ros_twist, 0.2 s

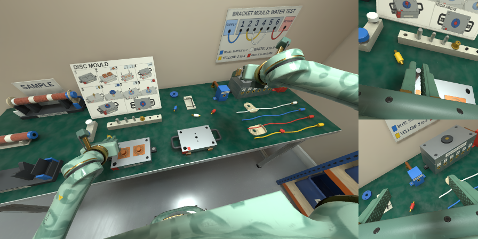R 529 -389 291, 76 -31 -56, -39 -92 -1, 110. L 473 222 96, 82 0 -58, 0 -100 0, 11. Base. Head -12 51. Camera 151 -16 561, 62 -13 -78, -21 -98 0

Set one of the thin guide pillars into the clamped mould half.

right_twist: {linear: {x: 0.000, y: 0.000, z: 0.000}, angular: {x: 0.00, y: 0.00, z: 0.00}}
right_gripper: {position: 0.110}
left_twist: {linear: {x: -0.003, y: 0.001, z: -0.012}, angular: {x: 0.00, y: 0.00, z: 0.00}}
left_gripper: {position: 0.001}
cmd_vel: {linear: {x: 0.000, y: 0.000}, angular: {z: 0.00}}
head: {pan: 0.00, tilt: 0.00}
